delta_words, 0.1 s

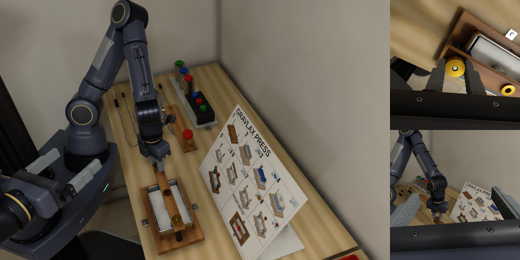R -263 497 476, 49 7 87, 86 -19 -47, 110. L -165 858 791, 0 100 0, 69 0 -72, 28. Base. Camera 993, -3 67 74, 100 5 0

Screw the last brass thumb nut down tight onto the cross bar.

R right 0 tipaway 0 L right 0 cw 27 close 27 B500500500
